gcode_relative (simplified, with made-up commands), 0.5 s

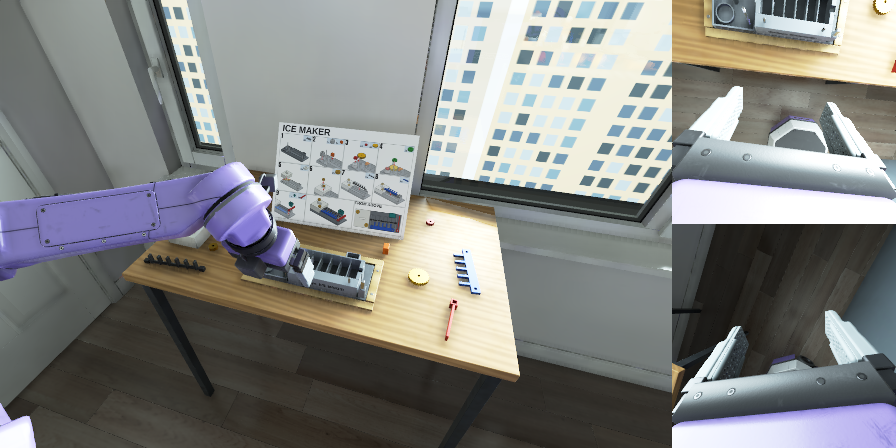R 310 -545 233, 23 -29 -93, -78 -62 0, 94. L 456 250 232, 38 0 -93, 0 -100 0, 94. Base. Camera 130 29 641, 73 27 -63, 34 -94 0

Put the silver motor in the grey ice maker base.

T1 G91 G1 X0.9 Y0.6 Z0.3
T2 G91 G1 X-0.2 Y1.2 Z-0.2
M100 (base) 57.7 4.1 8.5
